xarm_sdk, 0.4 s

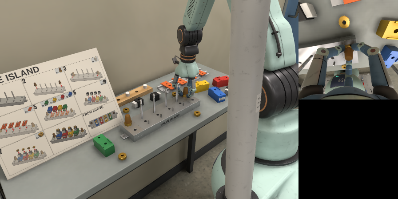R 363 -115 45, 0 1 -100, -65 -76 -1, 20, tips 0 -17 146, 18 7 146, -13 10 145. Base. Camera -241 555 586, 66 -52 -54, -63 -77 -3
arm.set_servo_cartesian([363.0, -115.2, 44.9, -179.6, 0.0, -40.9])
arm.set_gripper_position(117)
arm.move_thumb(0.0, -17.2, 146.1)
arm.move_index(18.3, 7.3, 145.9)
arm.move_middle(-12.7, 10.4, 145.2)
base.move(0.0, 0.0, 0.0)

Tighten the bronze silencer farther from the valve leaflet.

arm.set_servo_cartesian([363.5, -116.9, 43.9, -180.0, 0.0, -57.8])
arm.set_gripper_position(30)
arm.move_thumb(0.0, 3.1, 135.2)
arm.move_index(-10.1, -3.3, 128.9)
arm.move_middle(6.5, -7.1, 130.7)
base.move(-0.1, 0.0, 0.0)
